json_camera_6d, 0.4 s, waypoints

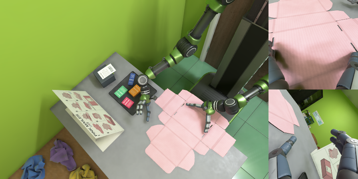R 59 165 1274, -13 88 -46, -49 -46 -74, 94, tips 0 -56 146, 12 55 147, -12 55 147. L 390 187 1309, -62 64 45, -44 -76 47, 126, tips 0 104 126, 12 -102 129, -12 -102 128. Base. Camera 1304, -12 -43 -90
{"right": {"position": [0.059, 0.165, 1.274], "rotation": [0.862, -0.126, -0.490, -0.488, -0.462, -0.741], "gripper": 0.094, "thumb": [0.000, -0.056, 0.146], "index": [0.012, 0.055, 0.147], "middle": [-0.012, 0.055, 0.147]}, "left": {"position": [0.390, 0.187, 1.309], "rotation": [-0.650, -0.092, -0.755, -0.441, -0.763, 0.473], "gripper": 0.126, "thumb": [0.000, 0.104, 0.126], "index": [0.012, -0.102, 0.129], "middle": [-0.012, -0.102, 0.128]}, "base": [0.000, 0.000, 0.000]}

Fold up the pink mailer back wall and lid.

{"right": {"position": [0.059, 0.168, 1.273], "rotation": [0.862, -0.126, -0.490, -0.488, -0.461, -0.741], "gripper": 0.095, "thumb": [0.000, -0.056, 0.146], "index": [0.012, 0.055, 0.147], "middle": [-0.012, 0.055, 0.147]}, "left": {"position": [0.394, 0.186, 1.314], "rotation": [-0.634, -0.129, -0.763, -0.433, -0.758, 0.488], "gripper": 0.126, "thumb": [0.000, 0.104, 0.125], "index": [0.012, -0.103, 0.128], "middle": [-0.012, -0.102, 0.128]}, "base": [0.000, 0.000, 0.000]}
